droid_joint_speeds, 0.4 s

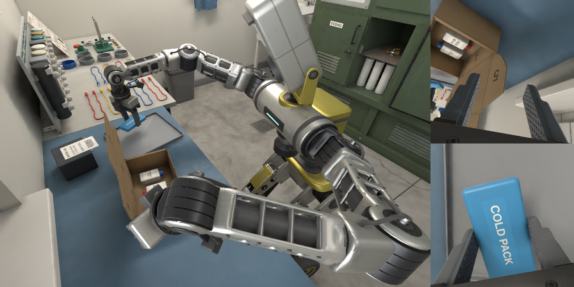R joints 113 38 -122 56 -67 91 -27, 551 -361 867, -7 -5 -100, -64 77 1, 56. L joints 121 55 -102 80 -52 74 -34, 531 239 1017, 31 -56 -77, 87 50 -1, 50. Torso joints 242. Base. Camera 495 536 1428, -25 -72 -64, -94 34 -2

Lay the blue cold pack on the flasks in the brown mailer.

[0.36, 0.06, 0.11, 0.94, 0.04, 0.04, 0.09, 0.54, -0.01, -0.01, 0.00, -0.01, 0.00, 0.00, -0.01, 0.54, 0.001, 0.000, 0.000, 0.000]
